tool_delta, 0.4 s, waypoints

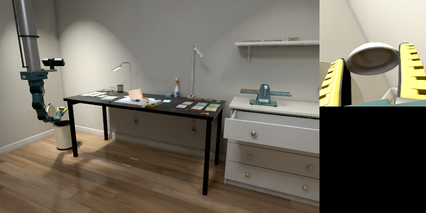R -1288 672 2567, -17 -33 93, 95 21 25, 76. Base. Camera 1219, 0 24 97, 100 0 0

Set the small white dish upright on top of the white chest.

R496501499488449500490 B500500500
